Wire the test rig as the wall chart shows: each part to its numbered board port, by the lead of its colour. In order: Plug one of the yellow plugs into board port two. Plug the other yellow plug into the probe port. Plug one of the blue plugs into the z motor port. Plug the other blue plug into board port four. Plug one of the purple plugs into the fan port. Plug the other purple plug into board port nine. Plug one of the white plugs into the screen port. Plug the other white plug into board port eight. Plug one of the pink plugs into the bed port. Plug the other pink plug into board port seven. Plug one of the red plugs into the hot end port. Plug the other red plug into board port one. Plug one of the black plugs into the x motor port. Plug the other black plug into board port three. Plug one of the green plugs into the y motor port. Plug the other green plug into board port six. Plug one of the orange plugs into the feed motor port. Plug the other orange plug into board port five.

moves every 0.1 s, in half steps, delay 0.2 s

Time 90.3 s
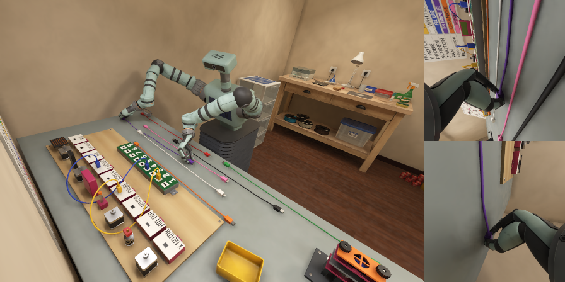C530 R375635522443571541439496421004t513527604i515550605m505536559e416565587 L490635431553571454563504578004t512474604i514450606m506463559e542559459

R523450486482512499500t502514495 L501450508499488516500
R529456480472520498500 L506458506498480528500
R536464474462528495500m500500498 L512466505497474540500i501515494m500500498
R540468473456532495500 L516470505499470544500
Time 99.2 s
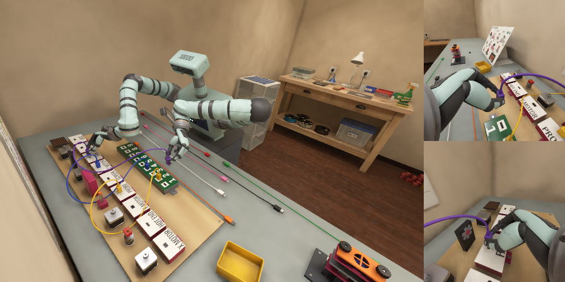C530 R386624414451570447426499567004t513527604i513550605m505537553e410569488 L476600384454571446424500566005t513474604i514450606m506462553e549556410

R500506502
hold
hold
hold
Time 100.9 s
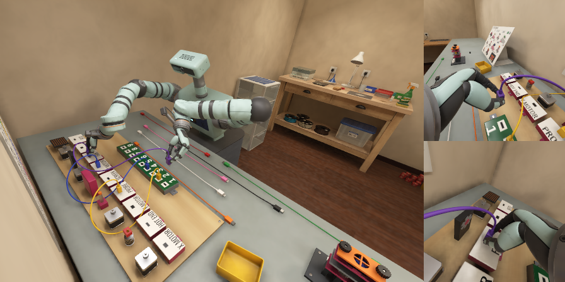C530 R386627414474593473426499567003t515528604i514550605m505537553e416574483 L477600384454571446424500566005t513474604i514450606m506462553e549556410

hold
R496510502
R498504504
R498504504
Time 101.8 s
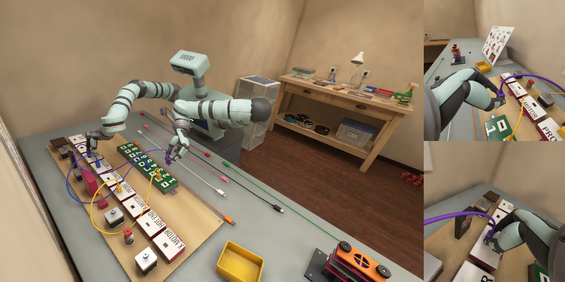C530 R386627414474593473426499567003t515527604i514549604m505537553e416574483 L477600384454571446424500566005t514474604i514451606m506462553e549556410

R498496504t500516494i502484494
R500492506t500513496i502487496
R500490506t500511497i502489497
R500488504t500509497i501491497
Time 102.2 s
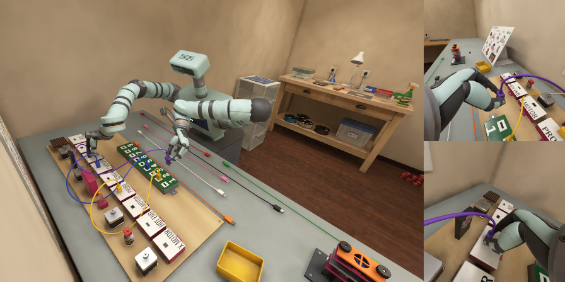C530 R386626414474593473426499567004t514526604i513550605m505537552e416574483 L476600384454571447424500566005t514474604i514451606m506462553e549556410

R500488504t500508497i501493497
R502488506t501508498i501494498
R502490506t502507498
Ri501494498m500500501
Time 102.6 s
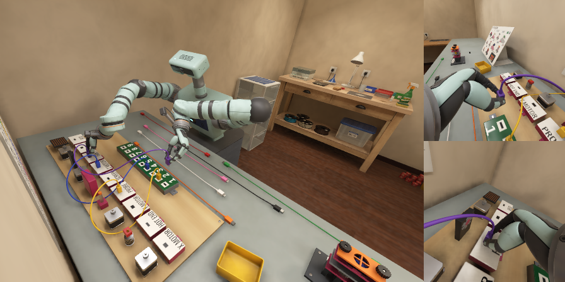C530 R386626414474593473426499568005t513526604i513550605m505537552e416573484 L476600384454571446424500566005t514474604i514451606m506462553e549556410

Rt502506498i501495498
Rt501504499i500496499
Rt500502500i500499500
Rt500499500i500501500m500500499
Rt500499500i500501500
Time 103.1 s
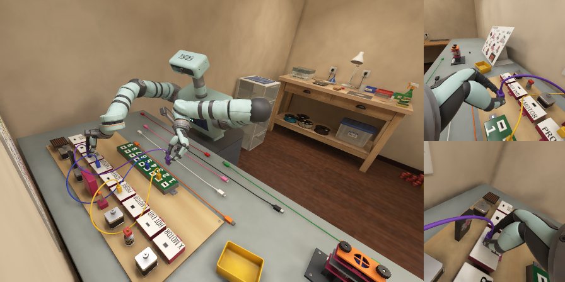C530 R386625414474593473426499568006t513525604i513551605m505537553e416573484 L476600384454571446424500566005t514474604i514451606m506462553e549556410

Rt500498500i500502500
Rt500498500i500502500
Rt500495500i500507500m500500502
Rt500495500i500507500m500500503
Rm500498506
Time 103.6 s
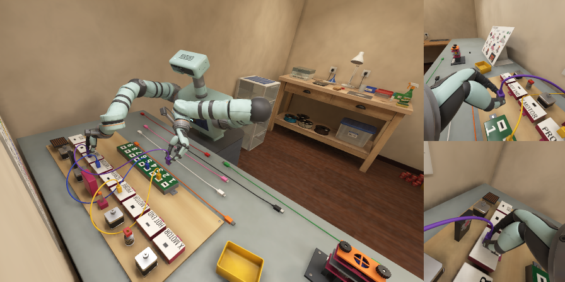C530 R386625414474593473426499568010t513523604i513553605m505537552e416573484 L477600384454571446424500566005t514474604i514451606m506462553e549556410

Rm500499506
Rm500500505
Rm500501504
hold
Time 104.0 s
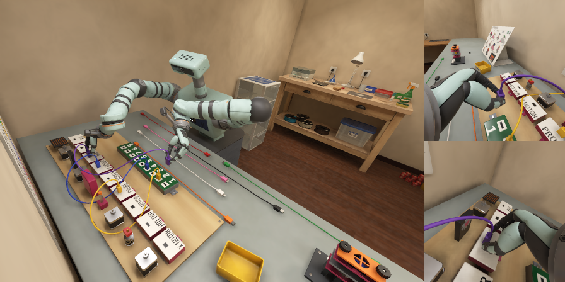C530 R386625414474593473426499568017t513519604i513560605m505536559e416573484 L476600384454571446424500566005t514474604i514451606m506462553e549556410

R502494506
R503492508
Le494510494
Le495520488
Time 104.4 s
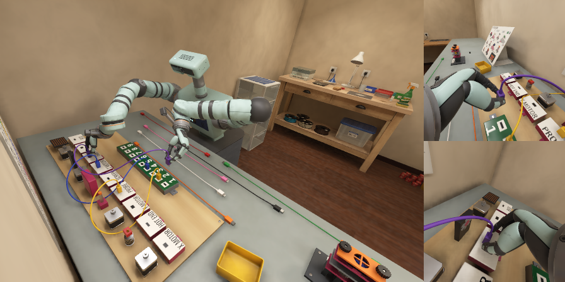C530 R386624414474593473426499568017t513518604i513560605m506537562e416572484 L476600384454571446424500566005t514474604i514451606m506462553e549556410

R504494506 L498496504
R513480517 L496496506
R520464531500498500500 L487498517t500485495
R515456545504494500500 L467502540e445476506
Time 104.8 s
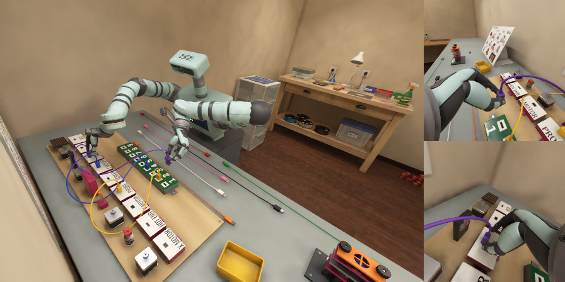C530 R387623415474593473426499567017t513518604i513560605m506537562e415570485 L476600384454571447424500565005t514474604i514451606m506462553e549558409

R500458556510488501500 L446504559e415460518
R473464574518480501500 L429506571498498498500
R450470587524472504500 L420510581498498498500
R440470590528468504500e451462577 L418510583
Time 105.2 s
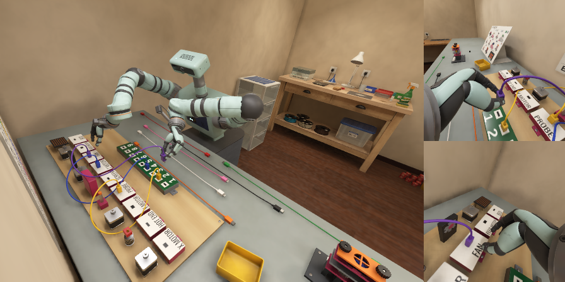C530 R387614428475594477420493560017t513518604i513560605m506537562e408558496 L465602395455570445424501565005t513474604i514451606m506462553e532550412

R440470592530466504500e452468583 L422510583498500500500
R440470592530466504500 L422510583498500500500
R440468594528466504500 L422510583e394516549
R442470594528466506500 L422510583500500500500e402522554
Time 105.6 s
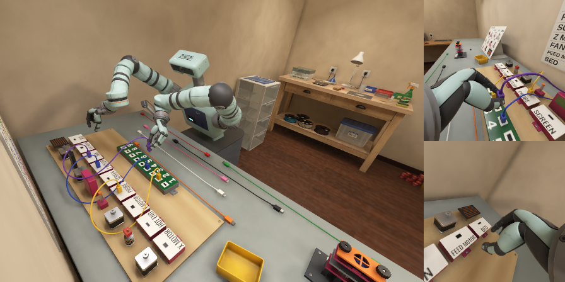C530 R375609445476596489409481537017t513518604i513560605m506537562e398548515 L449605410456570444423503564005t513474604i514451606m506462553e506549420

R442472592530466506500e468496596 L422510581498500500500e407522566
R442472590530466504500e463514600 L422510581498500500500e415524572
R442472590528466504500e463528604 L423512577498500500500
R442470590528466506500e469536606 L432516564
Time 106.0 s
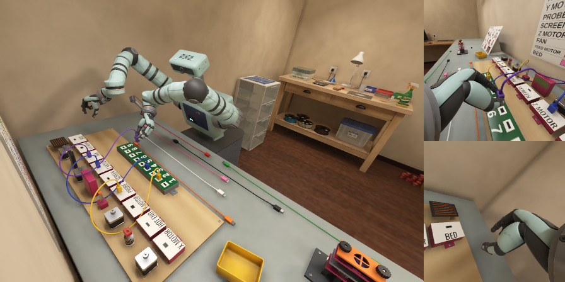C530 R359603468473596505404473503017t513518604i513560605m506537562e390547539 L428608430457570443422504563005t513474604i514451606m506462553e485553435

R444470590528466506500e475546603 L445522542
R448472585528468506500e482552595 L461534513t503485495
R455476573526472506500e491546578 L477536490
R471484550518482503500e497532550 L491526485
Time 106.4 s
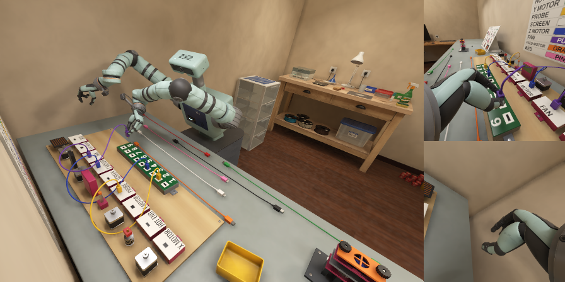C530 R347597486467593515407471475017t513518604i513560605m506537562e384556563 L416613440458570442422505563005t513474604i514451606m506462553e473560446

R486488527510490503500e498518524 L497514492
hold
R502496502 L502498498
hold
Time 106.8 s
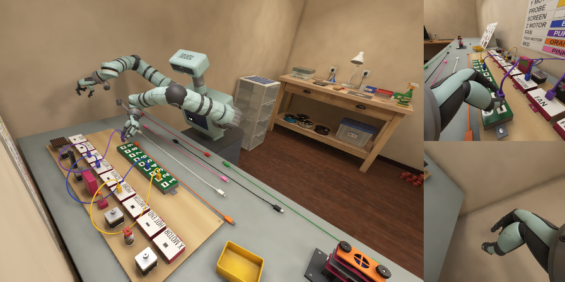C530 R340595496463590521412473461017t513518604i513560605m506537562e384561571 L413619438457570442422505563005t514474604i514451606m506462553e472564446

hold
hold
L504496500
hold
R506494498
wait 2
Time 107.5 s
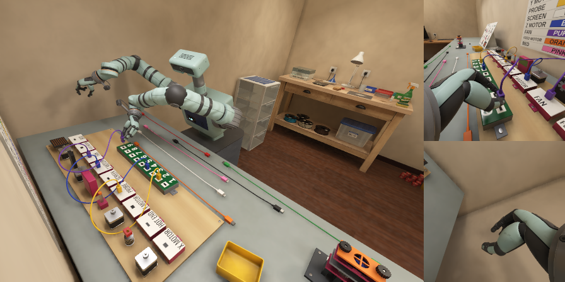C530 R340595496463590521412473461017t513518604i513560605m506537562e384561571 L413619438457569442423505563005t514474604i514451606m506462553e472564445

R504496500
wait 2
L502502498500498500500
L502508496500498498500e494516498
L502512496e491524491
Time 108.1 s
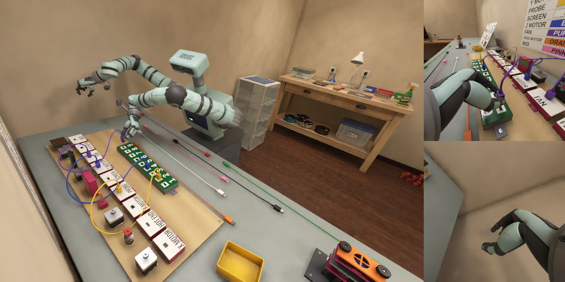C530 R341595495463590521412473461017t513518604i513560605m506537562e384561571 L413619438457569442422505563005t514474604i514451606m506462553e471564446

L502514496500500498500e493526491
L502512498e495524492
L504510500e497520492
L504508500502500502500e498510496
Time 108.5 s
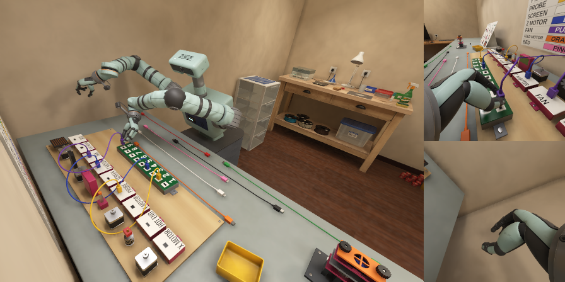C530 R341595495463590521412473461017t513518604i513560605m506537562e384561571 L413622437459570442422506562005t514474604i514451606m506462553e471568444

L502508500
L502506498502502502500
L502504498502502502500t500486495
hold
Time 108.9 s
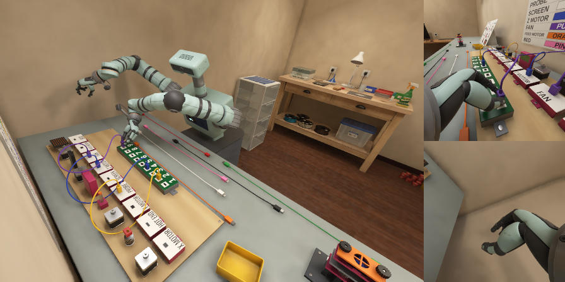C530 R341595495463590521412473461017t513518604i513560605m506537562e384561571 L413625437458570443422505563005t515473604i514451606m506462553e471569443

hold
L500498498513500491500t499482494i502518492e500496502
L500496498523500482500t501473488i505527485m500500501
L500496498528500478500t502469485i506531482e502492502
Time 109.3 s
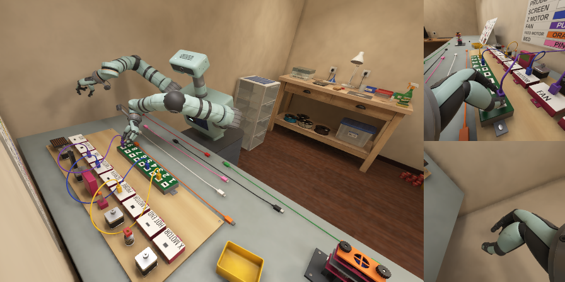C530 R341595495463590521412473461017t513518604i513560605m506537562e384561571 L413625437458572444422504563004t515473604i514451606m506462553e471569443

L500498498530500478500t503468484i507531482
L500498498530498478500t502468484
L500502498527500480500m500500499
L500510500517500487500
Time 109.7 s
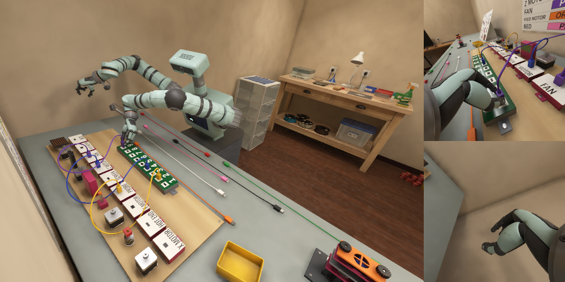C530 R341595495463590521412473461017t513518604i513560605m506537562e384561571 L413624437473589463422503563004t515473604i513451605m506462553e472567443

L502520500
L502524500
L500526500
L500520498
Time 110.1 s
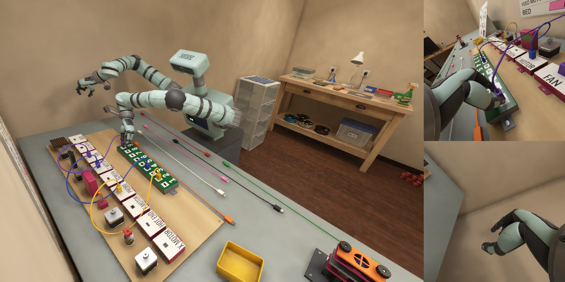C530 R341594496463590521412473461017t513518604i513560605m506537562e384561571 L413627437478593469422502563003t514473604i513451605m506462553e471569443

hold
L502504500
L502498500
L502498500
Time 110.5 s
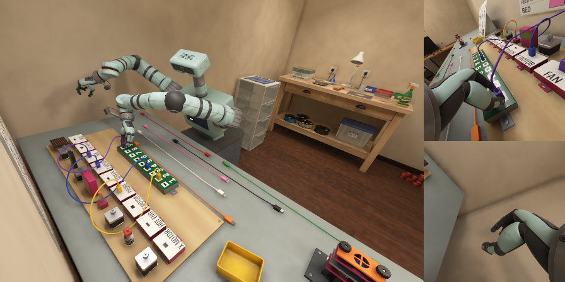C530 R341595496463590521412473461017t513518604i513560605m506537562e384561571 L413628437478592469422502563003t514473604i513451605m506462553e471569443

hold
hold
hold
L504498502t503471486i506529484
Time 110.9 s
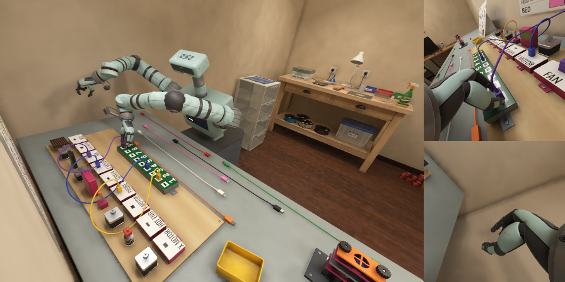C530 R341595495463590521412473461017t513518604i513560605m506537562e384561571 L412628437478593470422502563003t514473604i513451605m506462553e471569443

L504496502t502478491i504523489
L504494502t501483494i503518492
L504490502t501486495i502515494
L502488500t500488496i499513495
L502486500t500490497i496511496
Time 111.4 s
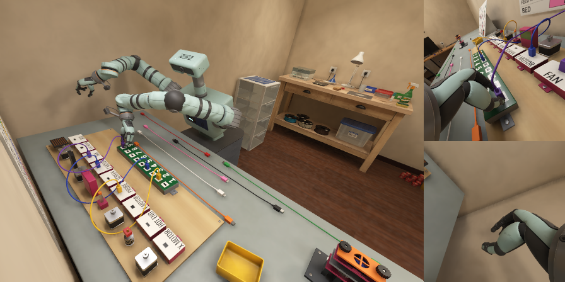C530 R341595495463590521412473461017t513518604i513560605m506537562e384561571 L413628437478593470422502563004t514473604i519451606m506462553e471569443

Lt502491498i500509497
Lt503492498i501509497
Li501508497
R504496500 Lt502493498m500500501
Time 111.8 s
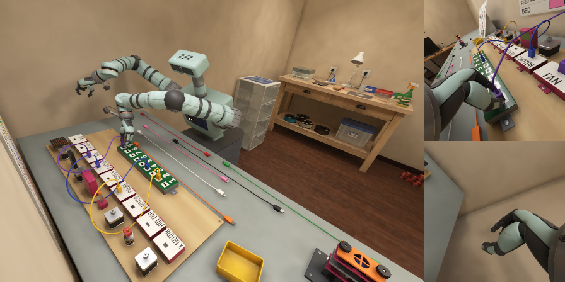C530 R340595495463590521412473461017t513518604i513560605m506537562e384561571 L412627437478593470422502563005t513474604i513450606m506462552e471568443

Lt501495499i501506499
Lt500498500i500502500
Lt500501500i500499500m500500499
Lt500501500m500500499
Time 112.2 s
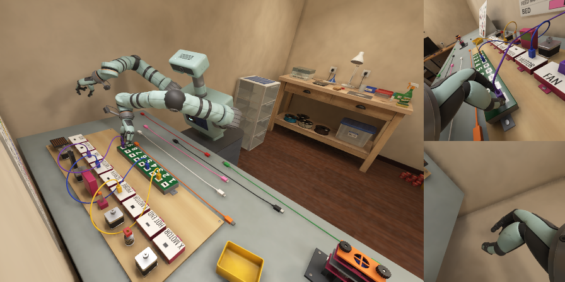C530 R341594495463590521412473461017t513518604i513560605m506537562e384561571 L412626437478593470422502563006t513475605i513449606m506463553e471568443

Lt500502500i500499500
Lt500503500i500498500
Lt500505500i500493500m500500502
Lt500506499i500492499m500500503
Lt500504499m500501503
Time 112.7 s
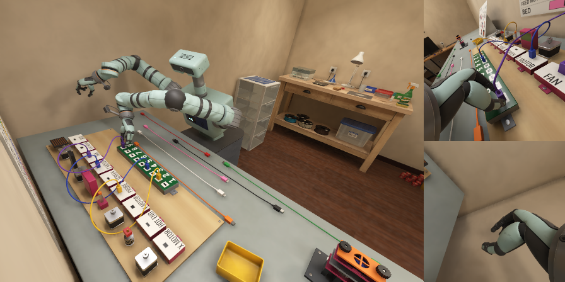C530 R341595495463590521412473461017t513518604i513560605m506537562e384561571 L413626437478593470422502563010t513477605i513447606m506463552e471568443

Lt500502500m500501506
Lm500501506
L504494502m499500505
L508488507m499500503
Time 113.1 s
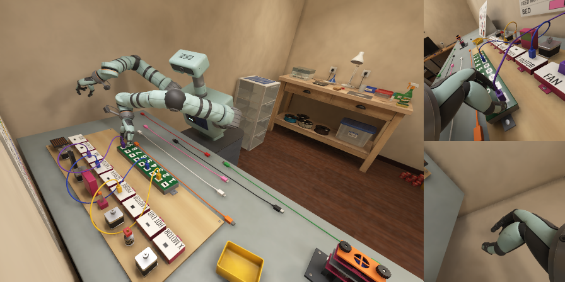C530 R341595495463590521412473461017t513518604i513560605m506537562e384561571 L413626437478593470422502563018t513482604i513440605m506464558e471568443

L517476517
L524462524500502500500
L533458516500506494500
L540458501501514486500
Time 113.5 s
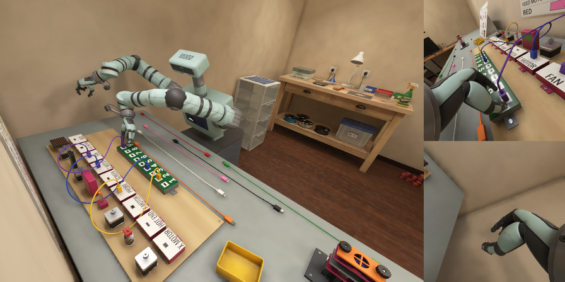C530 R341595495463590521412473461017t513518604i513560605m506537562e384561571 L415621440478593470423502564018t513482605i513439605m505464562e473563443

L546464471502526476500
L552470447502534466500
L554472435505538462500
L555472433505540462500
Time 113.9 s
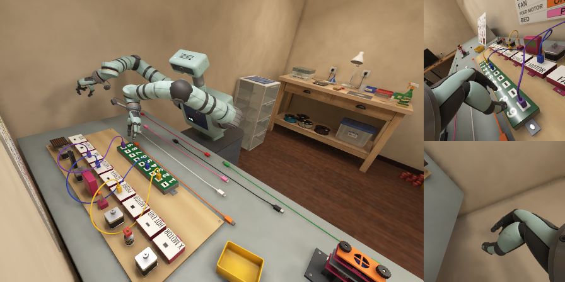C530 R341595495463590521412473461017t513518604i513560605m506537562e384561571 L424615437486595473434511574018t513482605i513439605m505464562e481554439

L557474434503540462500
L554474435503538462500
L554474435503538462500
L555474433503540462500
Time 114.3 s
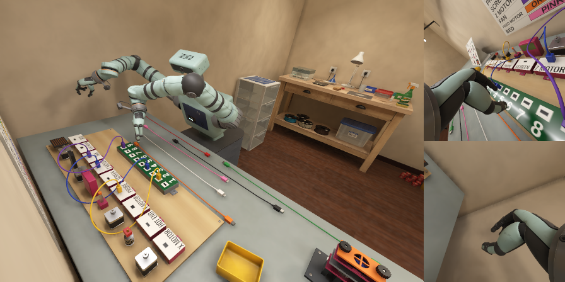C530 R341595495463590521412473461017t513518604i513560605m506537562e384561571 L436610423507597478465523591018t513482605i513439605m505464562e494545433

L555474433502540464500
R506496498502498500500 L554474435502540464500e560488472
R519496487510494501500 L554474437503540462500e560494470
R534496470518486501500 L554476437503540462500e564502466
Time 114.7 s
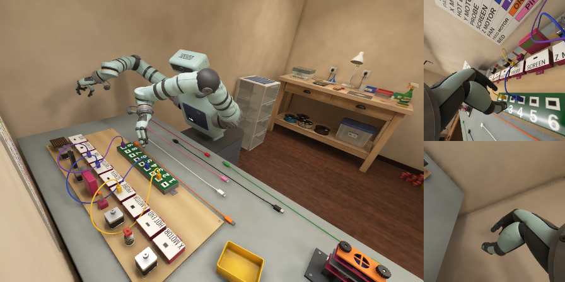C530 R341595495463590521412473461017t513518604i513560605m506537562e384561571 L449604408527593475502525597018t513482605i513439605m505464562e508540428

R553496451530478502500 L556476436503540462500e566504468
R568496438540472503500 L556476436503540462500e568504472
R575494435544468503500 L556476438503540462500e570514471
R572498439542468503500 L556478442502538464500e568518472
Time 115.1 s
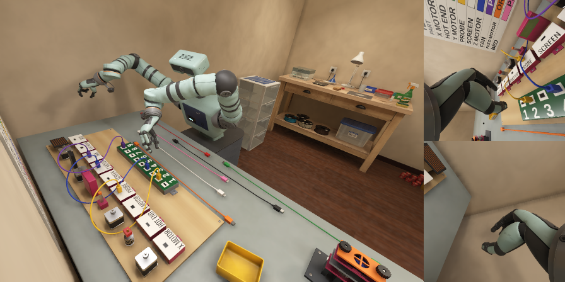C530 R349595488458585532419480445017t513518604i513560605m506537562e385554560 L461599394544583466538516591018t513482605i513439605m505464562e524540422

R557500450534476500500 L545480451502530472500
R540496465524482500500 L530484466501522480500
R521498485512490501500 L515492485499512488500
R506498498 L504494498
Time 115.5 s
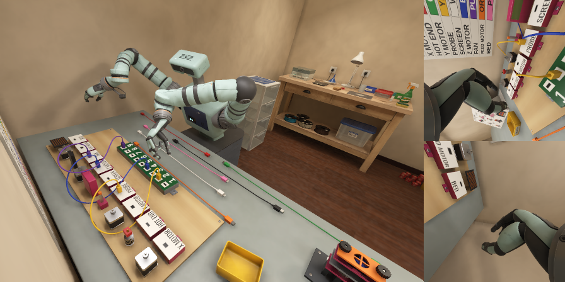C530 R363594476448572545432498426017t513518604i513560605m506537562e389547545 L472595381553573456563502578018t513482605i513439605m505464562e537542418

R500498504500500498500
L500496504500500500500
hold
hold
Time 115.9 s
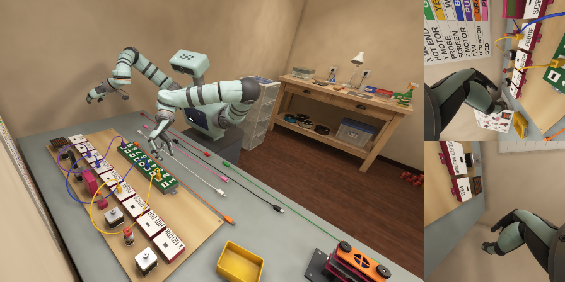C530 R365594475447571546435500424017t513518604i513560605m506537562e389547544 L473594380554570454565500576018t513482605i513439605m505464562e538542418

hold
L502498500
R500498502 L504498500
hold
L502496502
hold
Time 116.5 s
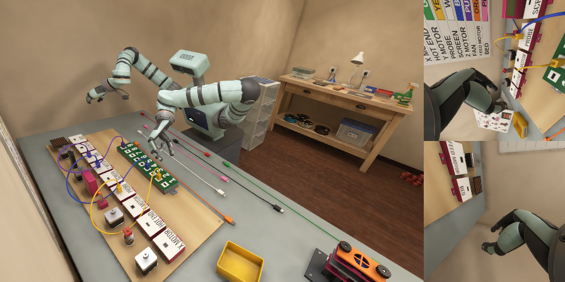C530 R364594474447571546435500424017t513518604i513560605m506537562e389547544 L474594380554570454565500576018t513482605i513439605m505464562e538542418

hold
B497501500
B488505500
R504494504 B475511500
B463516500
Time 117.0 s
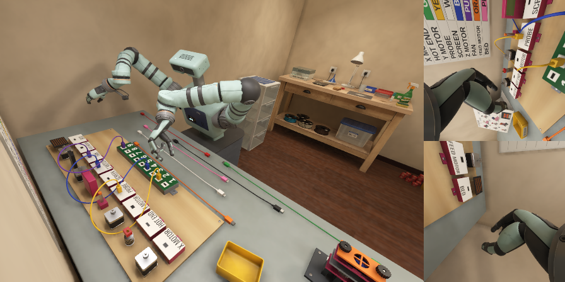C530 R365595475447571546435501424017t513518604i513560605m506537562e391547546 L475595380554570454565499576018t513482605i513439605m505464562e540542419

B454520501
R510492503500500502500 B448523501
B446524500
R498500498 B448523500
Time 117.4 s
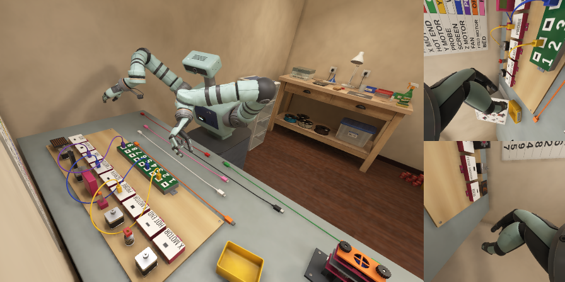C530 R386594485447571546435500424017t513518604i513560605m506537562e411546555 L496594390554570454565500576018t513482605i513439605m505464562e560542428

B452521501
B460517501
B470513500
B483508500
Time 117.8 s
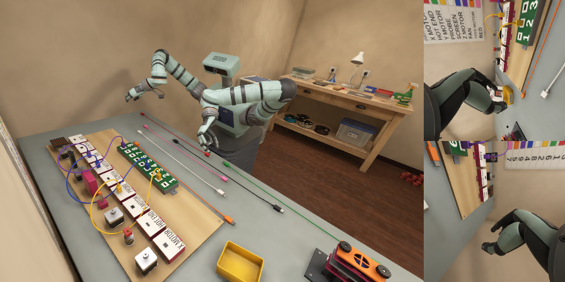C530 R407594494446571546435500424017t513518604i513560605m506537562e431547564 L517594400554571454565500576018t513482605i513439605m505464562e580542438

hold
hold
hold
hold
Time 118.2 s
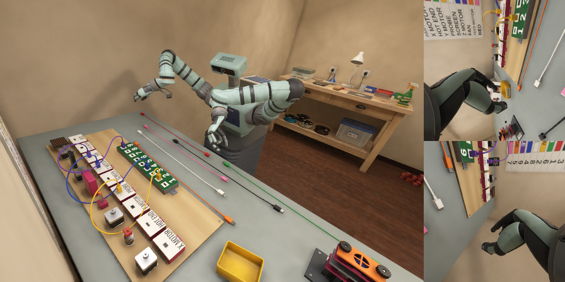C530 R411595496447571546435500424017t513518604i513560605m506537562e435547565 L520595401554570454565500576018t513482605i513439605m505464562e584543440

hold
hold
hold
hold
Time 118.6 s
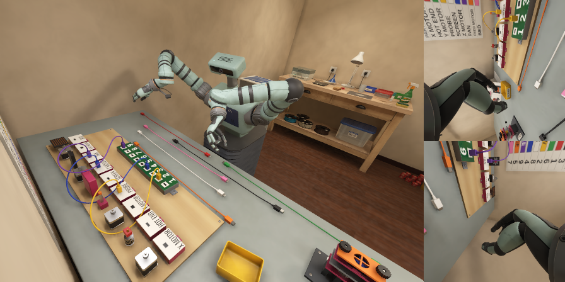C530 R411594496446571546435500424017t513518604i513560605m506537562e436547566 L521594402554570454565500576018t513482605i513439605m505464562e585542440

hold
hold
R504516496t500496500i500505500 L506516494t500505500i500495500
R507542486498500502500t500490500i500510500 L507540482498500502500t500510500i500490500
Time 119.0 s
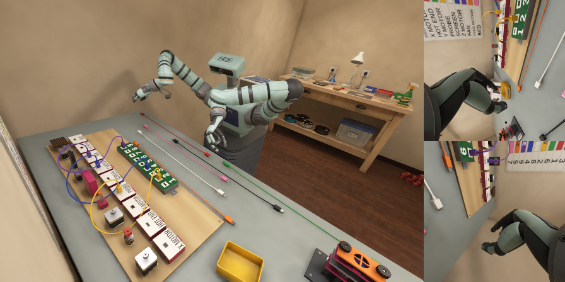C530 R411594496447571546435500424017t513518604i513560605m506537562e435547566 L520594402554570454565500576018t513482605i513439605m505464562e585542440

R508568472 L510568469
R508588464498500502500 L513586461498502502500
R510596465496500504500e497528430 L513594459498502504500
R512592467 L513590463
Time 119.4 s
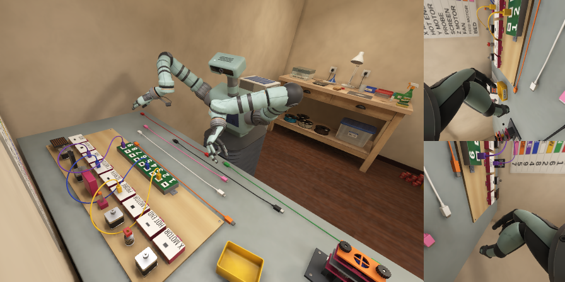C530 R412609491446571546434499424031t513509604i513569605m505537562e434551557 L522609395553570453565502576032t513491605i513430605m505464562e584549435

R510576475 L512578473
R507560484498500500500 L509562481498500502500
R505536492 L505538490
R502514498 L502516496
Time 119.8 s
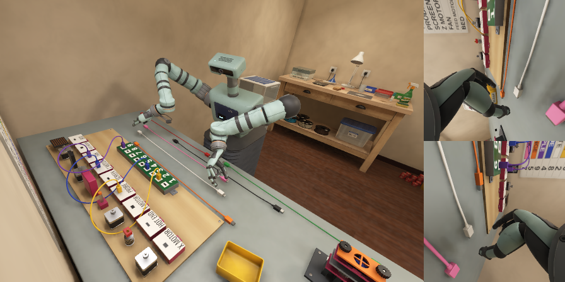C530 R414627484445570545434496425032t513508604i513570605m505537562e434557544 L524627388552571452565503576033t513492605i513430605m505464562e582557430

R500502502
L502498502
hold
hold
